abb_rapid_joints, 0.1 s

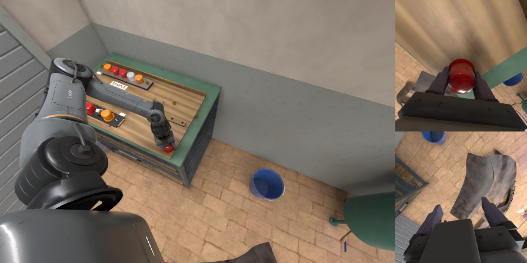R joints -36 132 16 130 -49 9 153, 363 -337 267, 0 0 -100, 0 -100 0, 94. L joints 32 84 -78 114 -49 -22 2, 251 435 39, 0 0 -100, 94 -34 0, 55. Torso joints 596. Base. Head 55 61. Camera 197 54 831, 27 40 -87, 82 -57 0
T_ROB_R: MoveAbsJ [-35.6,131.6,16.4,130.2,-49.3,9.4,152.9], vmax, fine, tool0;
T_ROB_R: g_MoveTo 94.0;
T_ROB_L: MoveAbsJ [32.1,83.8,-78.0,114.5,-48.8,-22.2,1.8], vmax, fine, tool0;
T_ROB_L: g_MoveTo 55.5;
Set_torso [595.8];
Set_base [0.0,0.0,0.0];
Set_head [55.5,61.0];

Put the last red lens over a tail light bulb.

T_ROB_R: MoveAbsJ [-35.6,131.6,16.5,130.2,-49.3,9.4,152.9], vmax, fine, tool0;
T_ROB_L: MoveAbsJ [32.6,84.9,-77.4,115.9,-50.1,-21.9,2.7], vmax, fine, tool0;
T_ROB_L: g_MoveTo 50.2;
